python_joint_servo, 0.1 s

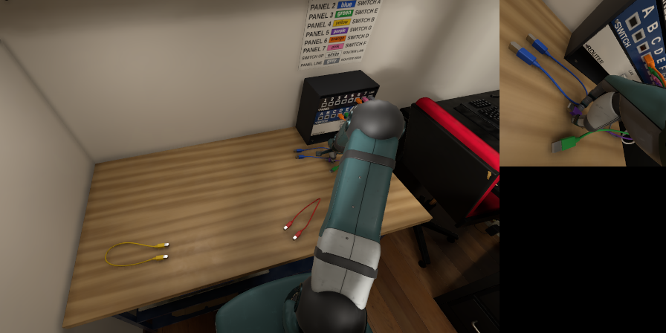R joints 35 52 90 0 -17, 600 -373 816, -6 -17 -98, 93 -37 1, 3, tips 15 33 124, 16 58 126, 6 44 69. Torso joints 613. Base. Head -15 49. Camera 16 153 1562, 64 -17 -75, -26 -97 0
arm.servo_j([0.612, 0.903, 1.569, -0.004, -0.296])
arm.gripper.move(0.003)
arm.move_thumb(0.015, 0.033, 0.124)
arm.move_index(0.016, 0.058, 0.126)
arm.move_middle(0.006, 0.044, 0.069)
torso.move(0.613)
base.move(0.000, 0.000, 0.000)
head.move(-0.259, 0.850)

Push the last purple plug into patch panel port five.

arm.servo_j([0.625, 0.920, 1.532, 0.037, -0.081])
arm.gripper.move(0.000)
arm.move_thumb(0.016, 0.039, 0.123)
arm.move_index(0.017, 0.053, 0.124)
arm.move_middle(0.006, 0.043, 0.069)
